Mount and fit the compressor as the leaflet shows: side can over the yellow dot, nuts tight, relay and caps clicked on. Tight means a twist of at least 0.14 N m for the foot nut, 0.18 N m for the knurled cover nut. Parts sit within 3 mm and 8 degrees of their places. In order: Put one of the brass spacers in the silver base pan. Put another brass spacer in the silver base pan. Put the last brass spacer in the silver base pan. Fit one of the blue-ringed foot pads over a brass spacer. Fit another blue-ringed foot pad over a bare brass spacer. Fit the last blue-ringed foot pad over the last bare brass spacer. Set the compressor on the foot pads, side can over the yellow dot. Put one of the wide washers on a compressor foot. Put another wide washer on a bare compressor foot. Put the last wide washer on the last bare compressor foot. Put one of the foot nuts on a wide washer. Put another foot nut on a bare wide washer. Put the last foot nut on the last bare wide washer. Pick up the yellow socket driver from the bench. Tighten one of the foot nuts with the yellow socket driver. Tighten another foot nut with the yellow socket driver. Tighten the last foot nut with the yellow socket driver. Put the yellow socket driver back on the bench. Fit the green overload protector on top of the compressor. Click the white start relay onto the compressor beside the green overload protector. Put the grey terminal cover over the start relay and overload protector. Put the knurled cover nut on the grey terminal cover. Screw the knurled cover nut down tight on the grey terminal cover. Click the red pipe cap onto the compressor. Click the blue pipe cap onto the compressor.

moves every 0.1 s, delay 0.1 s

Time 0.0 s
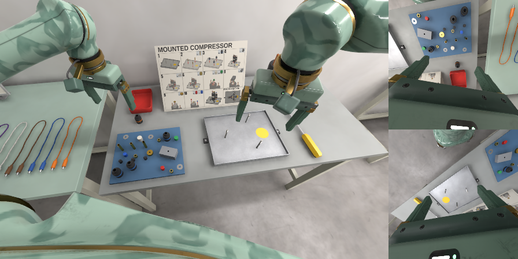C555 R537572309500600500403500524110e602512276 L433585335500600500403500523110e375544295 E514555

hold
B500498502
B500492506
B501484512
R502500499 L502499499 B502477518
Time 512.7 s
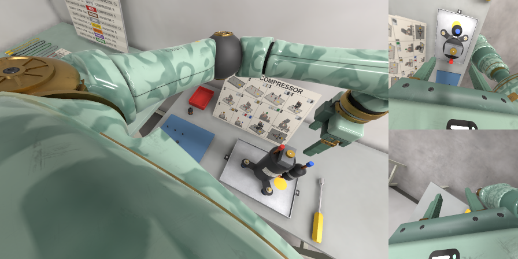C559 R640607200509594467404500473055e605545153 L575593300500600500451500413080e510549329 E544559

done
